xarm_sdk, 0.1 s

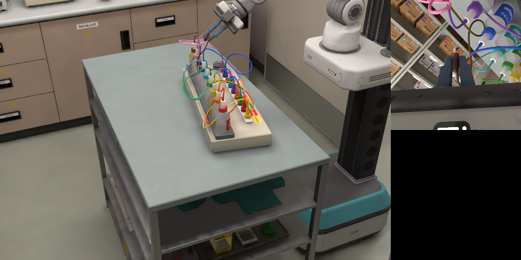R 641 -6 253, 80 -6 -59, -42 64 -64, 11. Base. Camera 1285 1487 924, -30 -78 -55, -92 38 -3
arm.set_servo_cartesian([640.7, -5.6, 252.9, -132.9, 29.5, -118.6])
arm.set_gripper_position(87)
base.move(0.0, 0.0, 0.0)

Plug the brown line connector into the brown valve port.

arm.set_servo_cartesian([608.4, -0.3, 232.8, -136.2, 42.7, -132.4])
arm.set_gripper_position(2)
